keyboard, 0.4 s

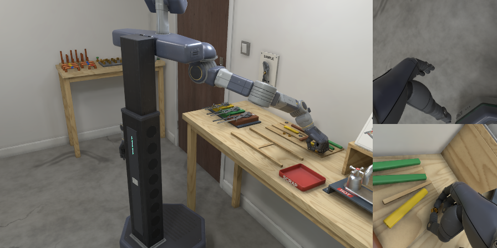R 616 757 1350, 0 100 0, 86 0 -52, 3, tips 18 33 106, 18 58 108, 6 44 65, -10 41 58, -21 41 52. L -376 1116 1924, 26 88 -40, 49 -48 -73, 96, tips 15 12 123, 21 -106 124, 4 -106 125, -13 -107 122, -28 -104 102. Base. Camera 1612, 0 41 91, 100 0 0

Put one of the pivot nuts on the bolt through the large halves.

R> a17 r65 w20 x2 middle 0 1 -1 ring -1 1 -1 little 0 1 -1
